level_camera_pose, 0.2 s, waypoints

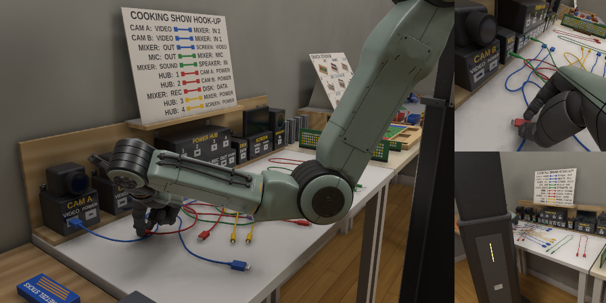R -186 397 777, -31 93 22, 55 -1 84, 0, tips 20 41 149, 22 68 150, 8 52 82, -13 50 72. Base. Camera 426, 0 27 96, 100 1 0
R454599444469593522555499584000t500500500i500500500m500500500r500500500 B500500500

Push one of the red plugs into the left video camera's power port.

R453601445471594520555499584000t500506498i501495499 B500500499
